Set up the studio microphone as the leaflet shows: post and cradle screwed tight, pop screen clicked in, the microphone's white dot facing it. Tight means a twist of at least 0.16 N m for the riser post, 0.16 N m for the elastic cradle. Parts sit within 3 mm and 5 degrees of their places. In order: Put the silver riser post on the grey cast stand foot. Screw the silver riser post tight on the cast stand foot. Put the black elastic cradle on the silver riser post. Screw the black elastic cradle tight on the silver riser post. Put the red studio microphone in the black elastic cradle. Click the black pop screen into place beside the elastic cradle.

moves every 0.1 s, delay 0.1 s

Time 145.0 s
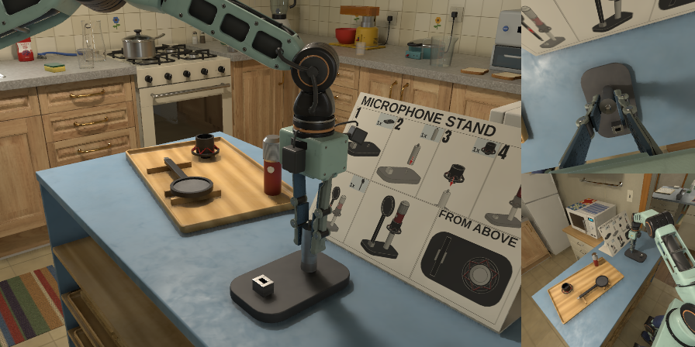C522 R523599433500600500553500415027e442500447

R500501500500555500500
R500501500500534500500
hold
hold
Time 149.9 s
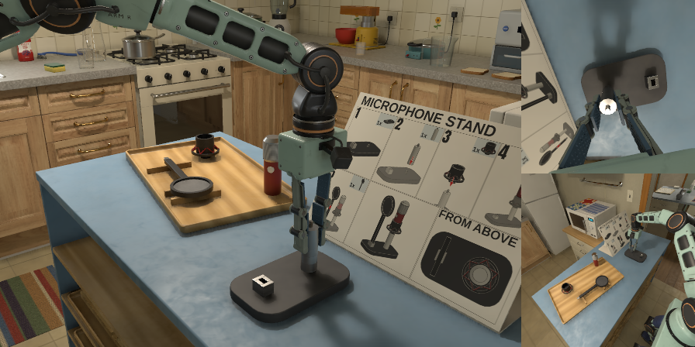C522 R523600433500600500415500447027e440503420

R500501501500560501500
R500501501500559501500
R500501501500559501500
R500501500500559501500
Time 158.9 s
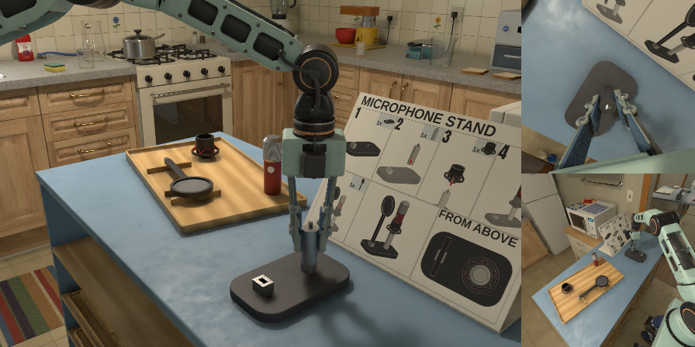C522 R523600433500600500599500484027e441499442

R500501501500558501500
R500501501500558501500
R500501500500557500500
R500501500500555500500
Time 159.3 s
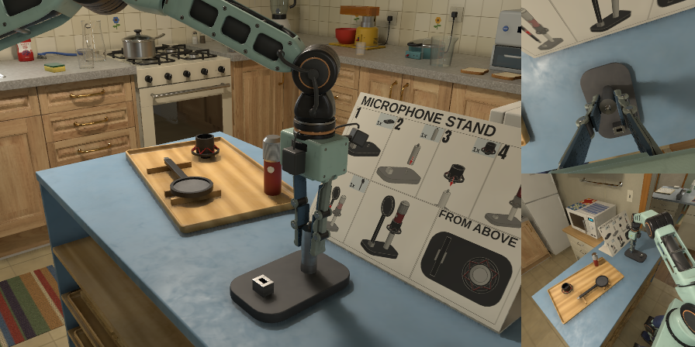C522 R523600434500600500560500420027e442500447

R500501500500546500500
R500501500500536500500
R499502499500529501500e502510515
R498502498500522501500e503518528
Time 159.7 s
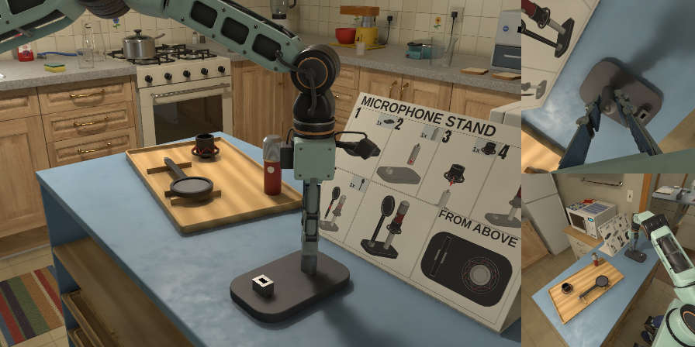C522 R523600434500600500490500401027e442502451

R498503497499518501500e502527536
R499502497498514500500e504534535
R500501498498508500500e502525523
R501501497
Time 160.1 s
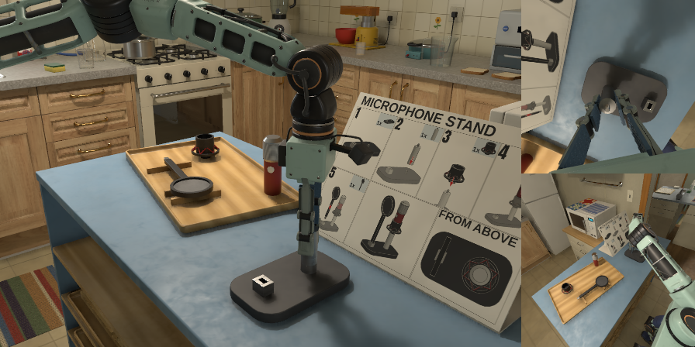C522 R523600434501600502467502405027e443511464

hold
hold
R500501497499500500517
hold
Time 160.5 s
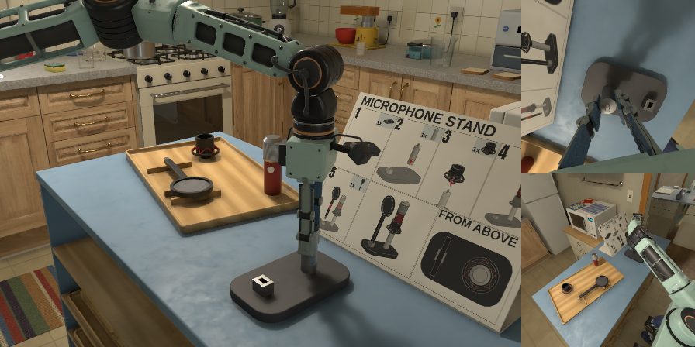C522 R523600434500600501466501406027e443514466

hold
hold
hold
hold
hold
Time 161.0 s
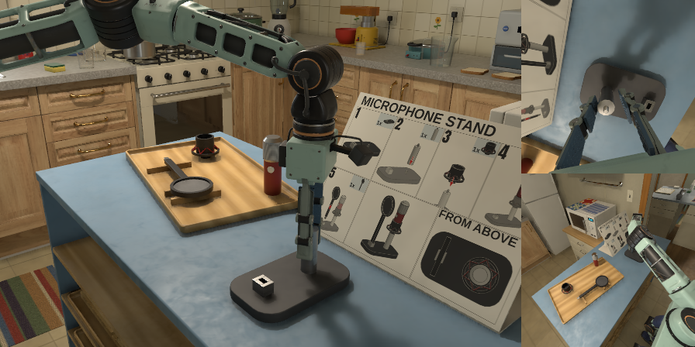C522 R523600434500600500466500406044e443514466

hold
R500488500
R500475501500499500500e497492502
R497462506500491500500e494485506
R492458515500481501534
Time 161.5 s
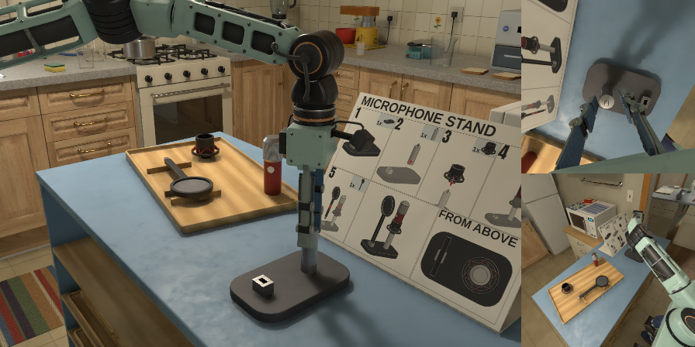C522 R523593434500600500468500405044e443512466

R482466532500473500500
R473483548500470500500
R469493558499466501500
R468497559499463501500
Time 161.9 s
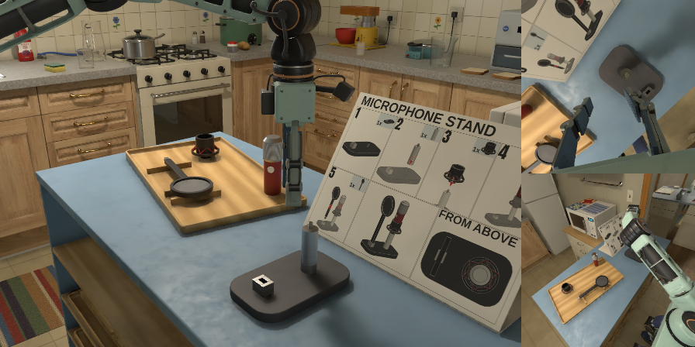C522 R516581446501600501502501400065e434500477

R469499557499461501500e467480534
R469500558500459501500e467483529
R470501559500457501500
R470501558500456501500
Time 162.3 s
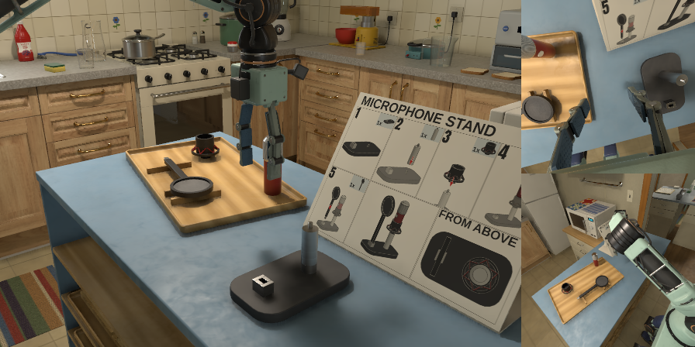C522 R500581475501600500564500423078e419490492

R471502558500456501500
R472503558500456501500
R472503560500455501500
R472503559500455501500e479495512
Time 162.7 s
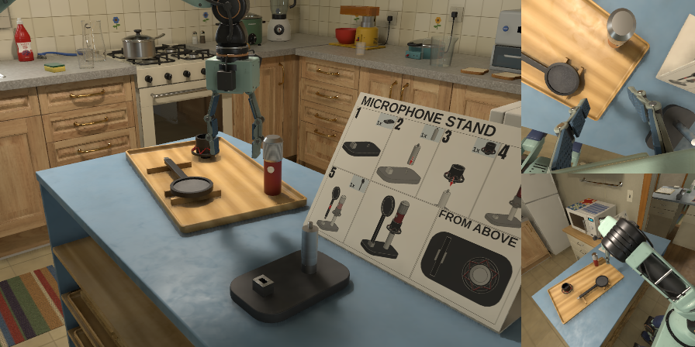C522 R487582501501600500598499480078e406483499

R473504560500455501500e481498512
R474505559500456501500e485500511
R476506560501456501500e489503510
R476507561501457501500e491507511
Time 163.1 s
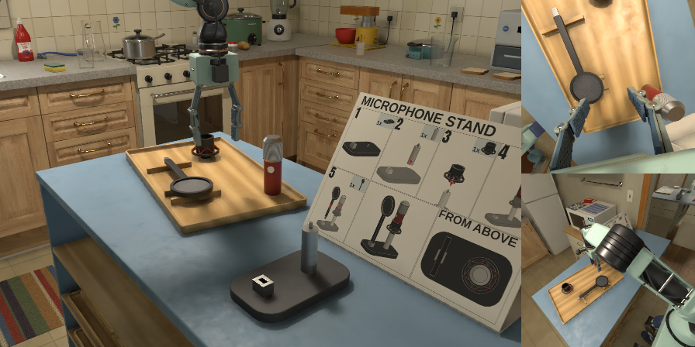C522 R476583526500600499588500547078e398482504

R478507561501460500500
R479507561501462500500
R481509563501464500500
R485511561500467500500
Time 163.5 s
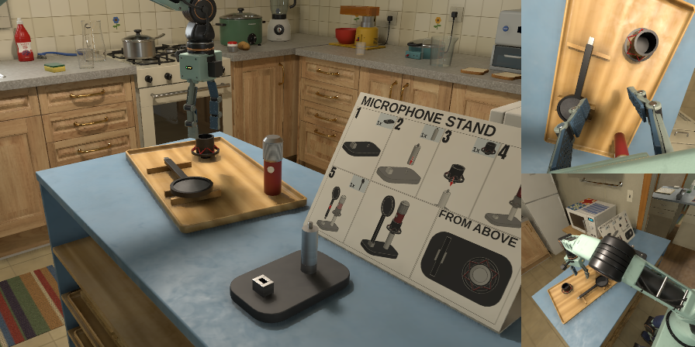C522 R466587553500600500546500589078e395487510

R491513559501471500500
R497514553501476500500
R503512539501484501500
R506509525501492500500
